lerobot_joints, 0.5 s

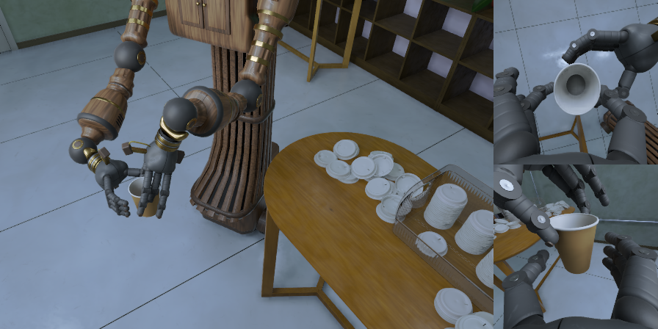R joints 43 -10 28 80 -69 -17, 684 113 150, 16 98 -14, 99 -16 1, 88, tips 0 -53 145, 23 52 147, 0 52 147, -23 52 147. L joints 33 -2 85 18 -97 51, 684 144 194, 34 -34 -88, -71 -71 0, 63, tips 0 43 145, 23 -88 139, 0 -37 146, -23 -89 139. Torso joints 789. Camera 1151 674 898, -65 -33 -69, -46 89 1
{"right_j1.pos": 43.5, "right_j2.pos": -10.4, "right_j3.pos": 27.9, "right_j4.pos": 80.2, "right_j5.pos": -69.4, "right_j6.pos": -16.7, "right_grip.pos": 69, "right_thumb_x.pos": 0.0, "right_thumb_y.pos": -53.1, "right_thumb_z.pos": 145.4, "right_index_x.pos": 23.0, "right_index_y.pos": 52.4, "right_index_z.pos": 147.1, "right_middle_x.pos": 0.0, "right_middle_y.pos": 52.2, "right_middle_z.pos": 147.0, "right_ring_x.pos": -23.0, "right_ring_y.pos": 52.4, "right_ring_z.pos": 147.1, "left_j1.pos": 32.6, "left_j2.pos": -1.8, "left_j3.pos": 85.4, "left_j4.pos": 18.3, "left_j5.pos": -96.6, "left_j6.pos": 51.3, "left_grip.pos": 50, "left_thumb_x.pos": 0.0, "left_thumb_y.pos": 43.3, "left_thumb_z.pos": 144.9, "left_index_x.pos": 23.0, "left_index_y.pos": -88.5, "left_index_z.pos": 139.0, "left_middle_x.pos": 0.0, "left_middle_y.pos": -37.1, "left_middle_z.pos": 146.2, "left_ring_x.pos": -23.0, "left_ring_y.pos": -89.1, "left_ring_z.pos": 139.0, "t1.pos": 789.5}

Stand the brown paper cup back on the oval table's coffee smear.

{"right_j1.pos": 36.2, "right_j2.pos": -5.8, "right_j3.pos": 43.4, "right_j4.pos": 79.7, "right_j5.pos": -75.2, "right_j6.pos": -9.0, "right_grip.pos": 87, "right_thumb_x.pos": 0.0, "right_thumb_y.pos": -64.3, "right_thumb_z.pos": 145.2, "right_index_x.pos": 23.0, "right_index_y.pos": 63.2, "right_index_z.pos": 146.8, "right_middle_x.pos": 0.0, "right_middle_y.pos": 63.0, "right_middle_z.pos": 146.7, "right_ring_x.pos": -23.0, "right_ring_y.pos": 63.3, "right_ring_z.pos": 146.8, "left_j1.pos": 26.0, "left_j2.pos": 10.0, "left_j3.pos": 93.9, "left_j4.pos": 24.0, "left_j5.pos": -95.1, "left_j6.pos": 64.8, "left_grip.pos": 37, "left_thumb_x.pos": 0.0, "left_thumb_y.pos": 39.1, "left_thumb_z.pos": 144.9, "left_index_x.pos": 23.0, "left_index_y.pos": -89.1, "left_index_z.pos": 138.9, "left_middle_x.pos": 0.0, "left_middle_y.pos": -31.7, "left_middle_z.pos": 145.9, "left_ring_x.pos": -23.0, "left_ring_y.pos": -90.0, "left_ring_z.pos": 139.1, "t1.pos": 789.5}
